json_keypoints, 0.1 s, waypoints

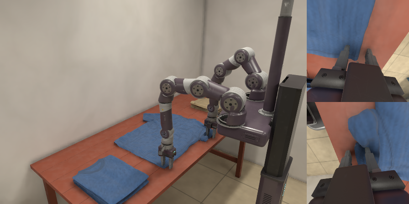R 324 -220 819, 0 0 -100, 100 -1 0, 38. L 388 243 815, 0 0 -100, -100 -1 0, 44. Base. Camera -267 1204 1690, 57 -73 -38, -79 -61 -2
{"right": {"points": [324.7, -219.7, 939.0, 295.6, -219.7, 819.1, 353.3, -220.1, 818.9]}, "left": {"points": [388.6, 243.5, 935.0, 356.0, 243.0, 815.2, 420.2, 243.3, 814.9]}, "base": [0.0, 0.0, 0.000]}

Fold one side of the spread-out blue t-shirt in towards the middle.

{"right": {"points": [327.0, -219.1, 938.3, 317.1, -219.7, 818.3, 337.1, -219.8, 818.3]}, "left": {"points": [392.4, 244.0, 935.2, 379.7, 243.4, 815.3, 404.0, 243.6, 815.2]}, "base": [0.2, 0.3, 0.000]}
